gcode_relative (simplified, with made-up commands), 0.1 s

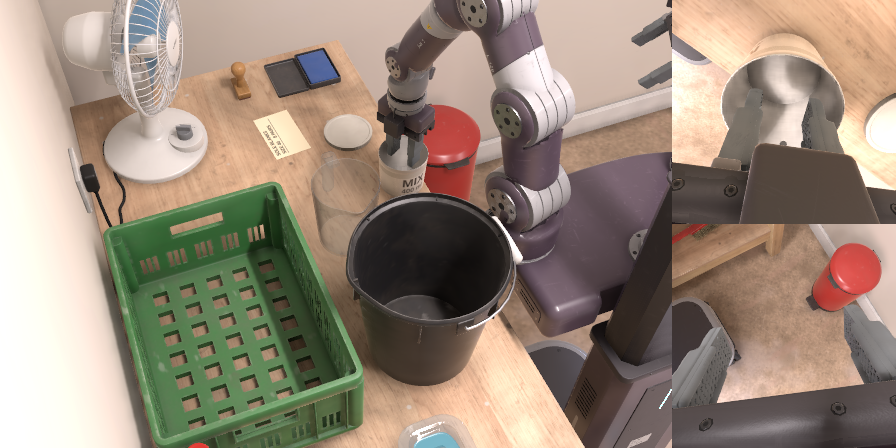R 347 -248 136, 39 48 -78, 90 -38 22, 94. L 338 270 81, 0 -1 -100, 87 50 0, 36. Camera -632 748 1182, 60 -21 -77, -35 -94 -2

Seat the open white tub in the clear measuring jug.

G4 P0
